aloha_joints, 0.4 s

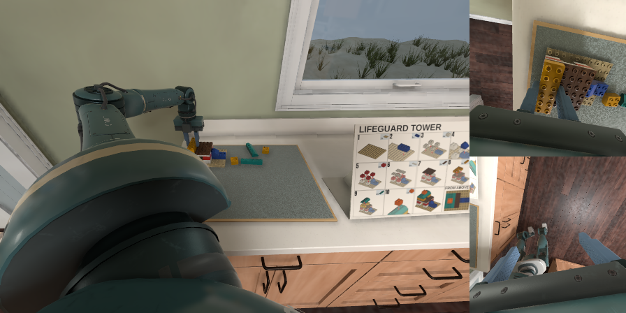R joints -16 143 44 84 -39 106 -150, 384 -273 465, 0 0 -100, 0 -100 0, 110. L joints 60 99 -75 67 -80 79 22, 267 711 88, 0 0 -100, 82 -58 0, 31. Torso joints 457. Base. Head 57 37. Camera 76 72 499, 43 67 -60, 84 -54 0
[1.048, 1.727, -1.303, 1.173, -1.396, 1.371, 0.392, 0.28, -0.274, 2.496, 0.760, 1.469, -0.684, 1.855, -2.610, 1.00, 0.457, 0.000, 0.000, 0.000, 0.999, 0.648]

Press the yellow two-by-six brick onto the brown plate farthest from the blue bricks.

[1.015, 1.695, -1.350, 1.142, -1.374, 1.314, 0.381, 0.00, -0.279, 2.510, 0.764, 1.461, -0.678, 1.855, -2.607, 1.00, 0.456, 0.000, 0.000, 0.000, 0.999, 0.648]
